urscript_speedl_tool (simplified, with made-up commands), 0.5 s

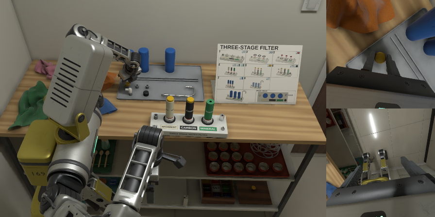R -26 825 532, 0 100 0, -1 0 -100, 110. L -183 1050 1300, -26 91 31, 77 0 64, 32. Base. Camera 1938, 1 69 72, 100 -1 0

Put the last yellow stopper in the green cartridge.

right: speedl(in_tool([0.000, 0.000, 0.000, 0.00, 0.00, 0.00]), a=5)
right: rq_move(0)
left: speedl(in_tool([0.018, 0.001, -0.052, 0.00, 0.00, 0.01]), a=5)
left: rq_move(208)
set_base([0.000, 0.000, 0.000])
